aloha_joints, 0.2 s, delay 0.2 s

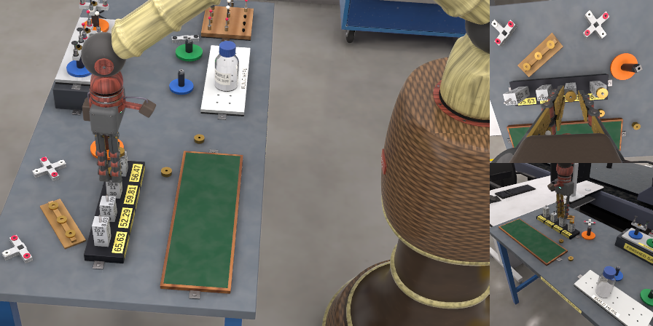R joints -10 51 20 55 0 53 13, 787 128 95, 1 0 -100, -7 -100 0, 30. Torso joints 212. Camera 529 1379 1231, -1 -75 -66, -100 -3 4
[-0.166, 0.893, 0.347, 0.955, 0.003, 0.932, 0.233, 0.23, 0.212]

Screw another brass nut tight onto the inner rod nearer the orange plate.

[-0.165, 0.897, 0.344, 0.949, 0.010, 0.941, -0.779, 0.23, 0.212]
